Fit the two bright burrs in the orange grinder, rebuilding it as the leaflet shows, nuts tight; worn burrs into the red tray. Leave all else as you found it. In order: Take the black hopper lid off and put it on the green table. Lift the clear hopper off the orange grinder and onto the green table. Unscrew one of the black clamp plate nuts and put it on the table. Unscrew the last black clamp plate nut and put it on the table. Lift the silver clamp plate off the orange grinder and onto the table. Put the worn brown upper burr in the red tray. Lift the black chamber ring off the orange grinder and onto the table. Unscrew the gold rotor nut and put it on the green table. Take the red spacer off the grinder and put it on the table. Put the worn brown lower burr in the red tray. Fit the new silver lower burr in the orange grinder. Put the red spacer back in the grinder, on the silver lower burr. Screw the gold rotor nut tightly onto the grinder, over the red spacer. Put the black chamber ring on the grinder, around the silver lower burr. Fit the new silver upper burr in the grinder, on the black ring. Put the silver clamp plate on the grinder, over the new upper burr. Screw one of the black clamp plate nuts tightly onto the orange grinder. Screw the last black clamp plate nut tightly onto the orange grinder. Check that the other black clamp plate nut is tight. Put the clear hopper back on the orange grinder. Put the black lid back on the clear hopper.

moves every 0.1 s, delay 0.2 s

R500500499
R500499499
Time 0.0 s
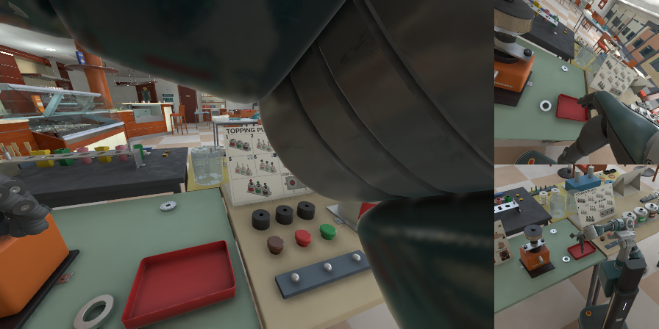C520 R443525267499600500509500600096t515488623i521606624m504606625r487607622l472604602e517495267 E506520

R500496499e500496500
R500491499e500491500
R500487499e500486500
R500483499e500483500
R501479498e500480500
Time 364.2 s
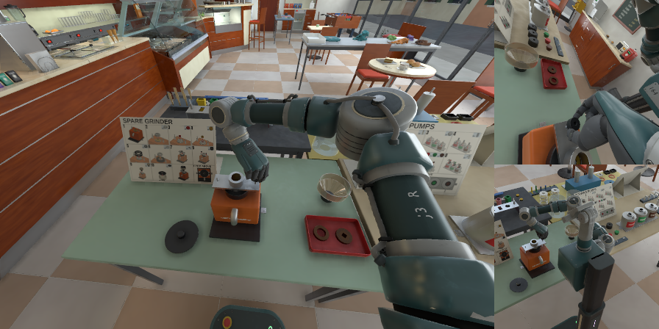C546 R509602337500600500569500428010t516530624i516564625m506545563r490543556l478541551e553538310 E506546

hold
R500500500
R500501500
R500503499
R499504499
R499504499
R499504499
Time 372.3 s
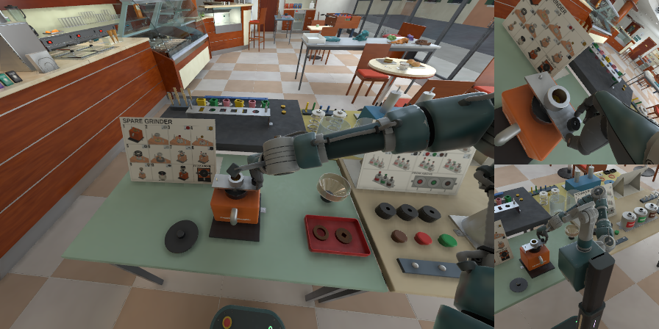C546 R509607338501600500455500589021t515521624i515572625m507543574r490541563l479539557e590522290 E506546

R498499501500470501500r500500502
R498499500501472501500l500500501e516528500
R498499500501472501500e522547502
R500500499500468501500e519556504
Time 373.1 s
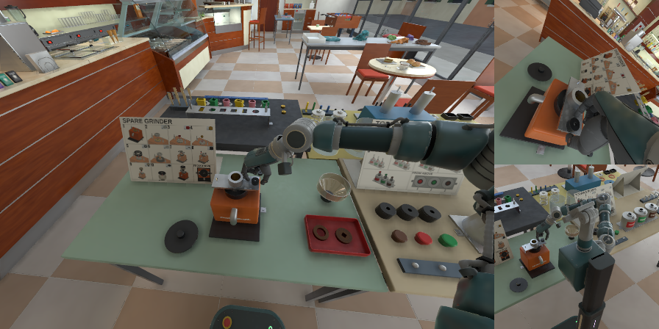C546 R509607338500600500402500517021t515522624i515572625m507543574r490540566l478539560e597543291 E506546

R499500499500442501500
R498500499500441500500e454509529
R498500499500441500500
R499499500500442499500e449499523
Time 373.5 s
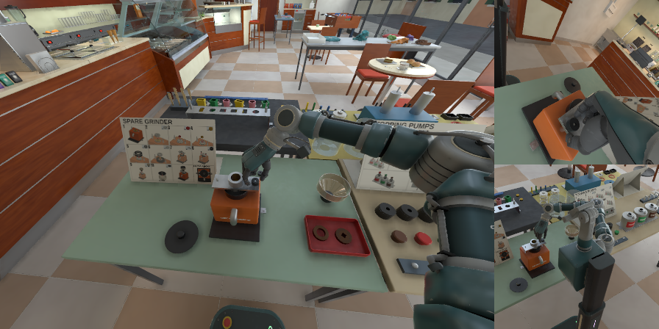C546 R509607337499600500417499445021t515522624i515572625m507543574r490540566l478539560e584552301 E506546

R500499499501442499500
R500500499501442499500e453495516
R499500499501441499500e456486512
R500500500501443498500e462481508
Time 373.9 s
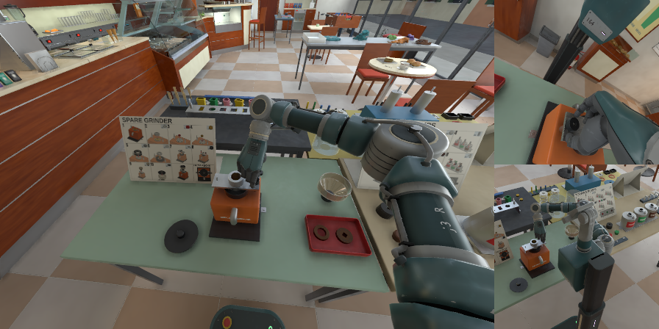C546 R509606337498600500483500401021t515522624i515572625m507543574r490540566l478539560e566550309 E506546

R500499500501452498500
R500499500501463498500
R500500500501475499500e489491501
R500500500501485499500
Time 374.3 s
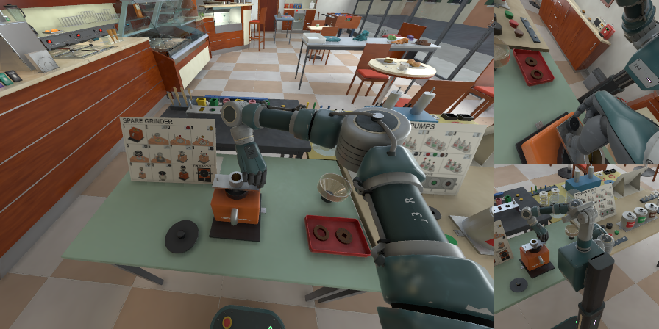C546 R509607337499600499553499415021t515522624i515572625m507543574r490540566l478539560e556546311 E506546

R500499499501493499500
hold
hold
R500500500t500502500i500498500
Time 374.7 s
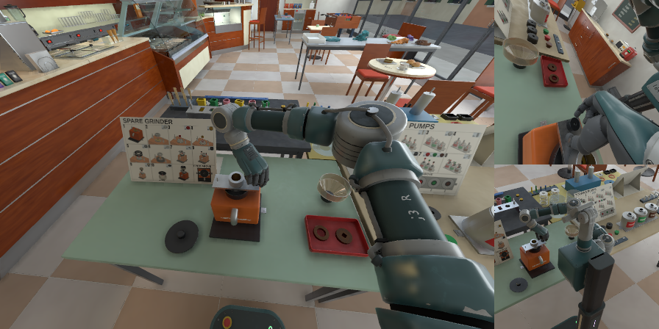C546 R509607337500600500569500427021t515522624i515572625m507543574r490540566l478539560e554544311 E506546

Rt500508500i500493500
R499499500t500512500i500489500
Rt500506500i500493500
R499499499t500504499i500495499m500500499l501500499
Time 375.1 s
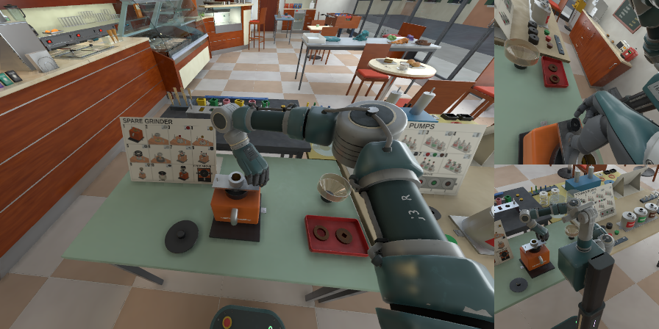C546 R509607337500600500569500427015t515526624i515568625m507543574r490540566l478539560e554544311 E506546

R499500499500502500500t501510497i502489496m500500497r500500497l501500498
R499500499500511500500t502517494i503482493l501500497e500500500
R499499499501524500500i502483494m500500497r500500497
R498499499501539500500t501517495i502483495m500500497r500500497l501500497
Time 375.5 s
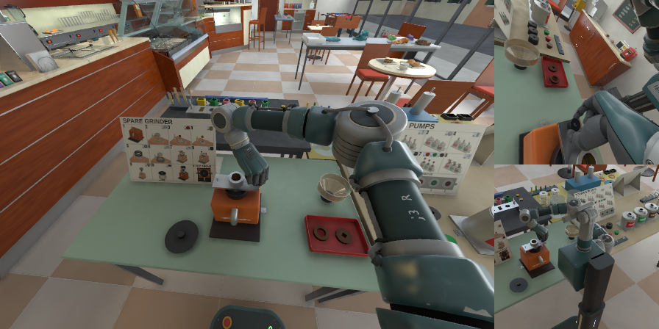C546 R509607337500600500567500426010t515529624i516565625m507543572r490540564l479539558e554544311 E506546

R498499499500551500500m500500497r500500497e520508497
R498499499500557500500i503482494m500500497l500500498
R498499499500558500500m500500497r500500497l500500498e536503491
R498499499500558500500
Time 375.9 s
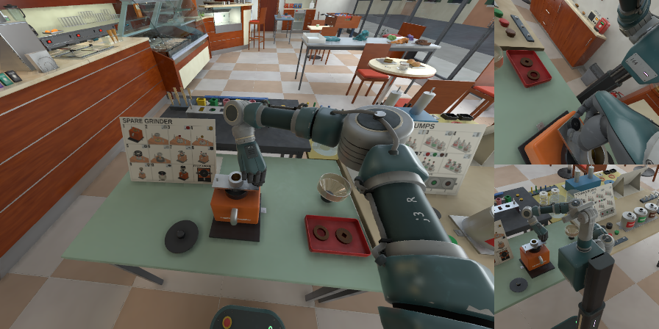C546 R509607337501600500515500401008t515531624i516565625m507543569r490540561l480539555e562546309 E506546

R498499500501558500500m500500497r500501497l500501498e545497483
R498499500501558500500
R498499500501558500500e546490475
R498499501501558501500m500501498r499501499l500501499
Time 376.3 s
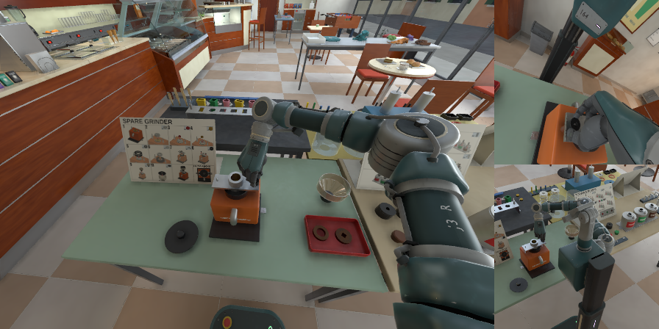C546 R509607337501600500438501422009t516531624i516565625m507544565r490541558l479540553e579545303 E506546

R498499501501558500500e537481472
R499499501501553500500e526473475
R499500501502548500500m500501499r500501499l500501499
R499499501502540500500e501459485
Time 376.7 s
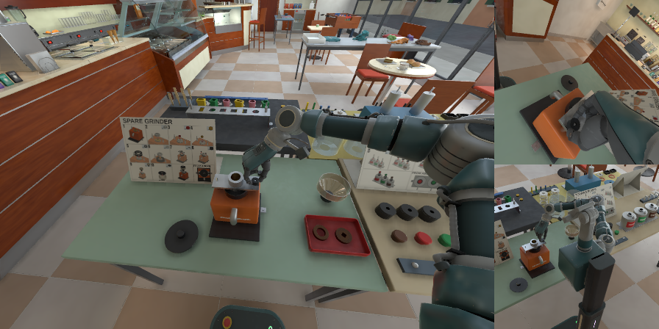C546 R509607338501600499400501491009t516530624i516564625m507544563r490542557l478541552e593538293 E506546

R500499501502528500500
R500500501501518499500
R500500501501514499500
R500500501501513499500e482470497
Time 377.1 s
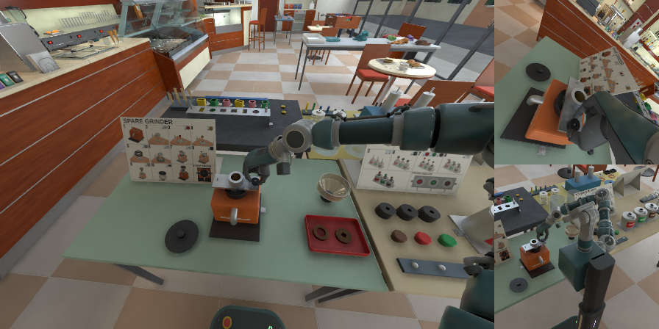C546 R509607338500600499408500540010t517529624i516564625m507545562r490542556l478542551e592523289 E506546

R500500501501513499500
R500500501501513499500
R501500501501513499500i502484495r500501500e466464496
R502500500501514498500e472473496
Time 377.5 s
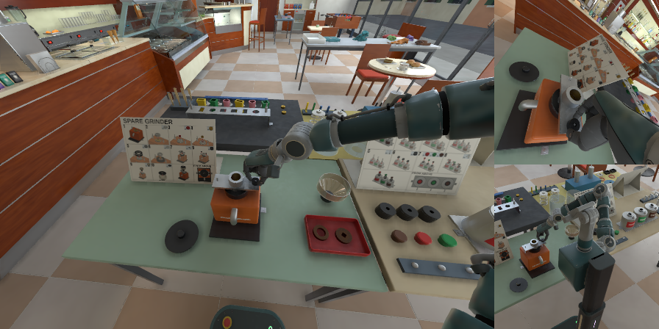C546 R508607338499600499418500557010t516529624i516563625m507545562r490542556l478542551e583510288 E506546

R502500500501515498500e487488498
R501501500501516499500
R501500500501517499500
R502500501501518499500
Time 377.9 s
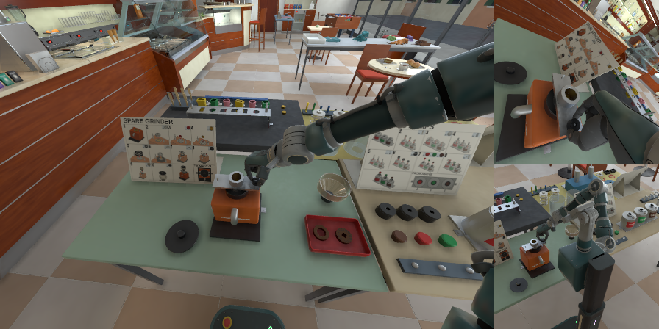C546 R509607338500600499431500572010t516529624i517564625m507545562r490543556l478542551e578505287 E506546

R501500501501518498500
R501500501501518498500
R501500501501525499500
R501500501501539499500
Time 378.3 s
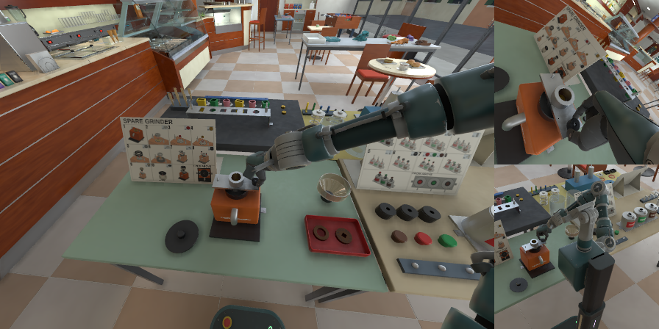C546 R509607338499600499451500587010t516529624i517564625m507545562r490543556l478542551e582511289 E506546

R501500501501552498500e474511521
R501500500500558498500
R501500500500559498500
R501500500501558498500e460519525
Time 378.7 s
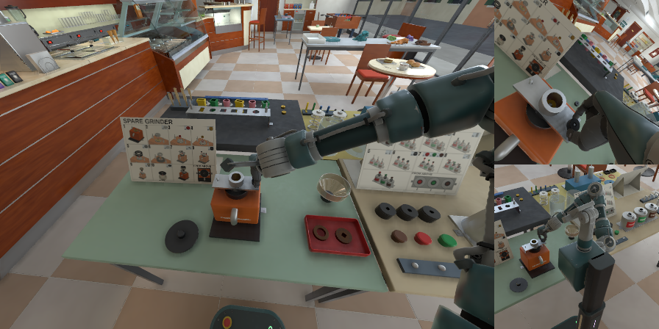C546 R509607338499600500507500600010t516529624i517563625m507545562r490543556l478542551e574515296 E506546

R500499500501558497500e468533526
R501500500500558498500t502519494i501485495
R501500499499553498500e469516513
R500499498500542498500
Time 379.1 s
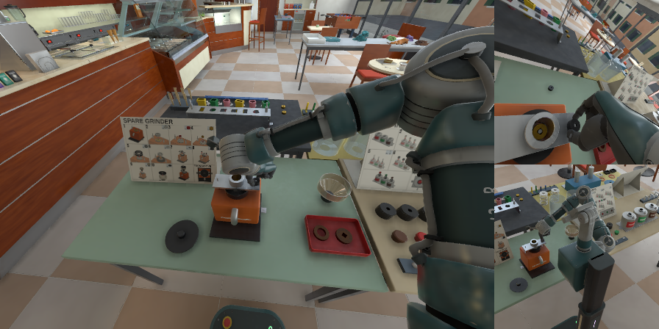C546 R509607338499600501578501563010t514529624i517563625m507545562r490543556l478542551e560524305 E506546

R500499498500530498500
R500499498500519499500e490504503
R500499498500511500500
hold
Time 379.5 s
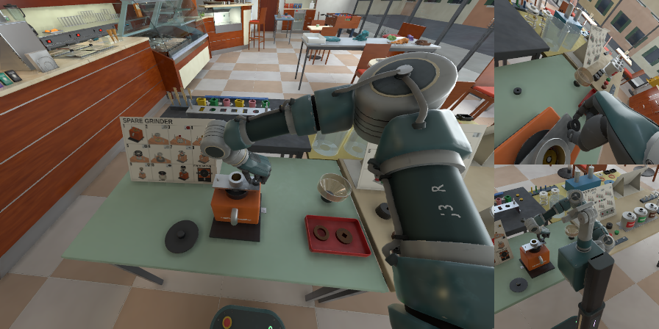C546 R509607338500600500599500513010t515529624i516563625m507545562r490543556l478542551e553527307 E506546

hold
Rt502516495i501488496
R499499499500497500500t501506499i501495499
R499499499500488500500t500499500i500501500
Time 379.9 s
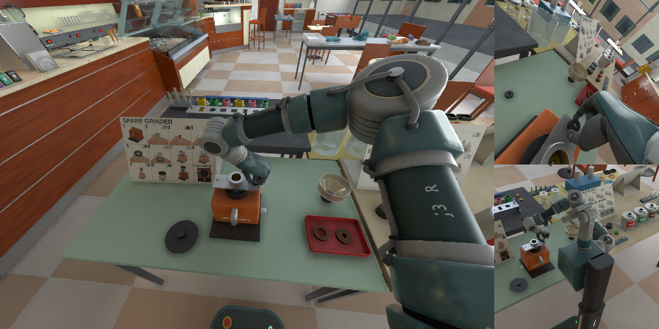C546 R509607338500600500600500506010t515529624i516563625m507545562r490543556l478542551e552527307 E506546

R500499499500476500500
R500500499500461500500t499498500i500501500
R500500499500449500500t499498500i500502500e525487490
R500500498500443500500t499495500i500505500m500500501r500499501l500500501
